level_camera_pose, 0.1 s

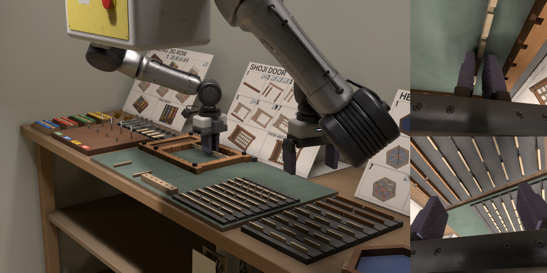R 230 428 1295, 0 100 0, -93 0 -36, 94. L 13 545 1820, 1 100 0, 81 -1 59, 14. Base. Camera 581, 0 27 96, 100 1 0
R558607574500600500407500464094 L503636705501600500581499559014 B500500500

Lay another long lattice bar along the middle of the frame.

L503635705501600500581500559020
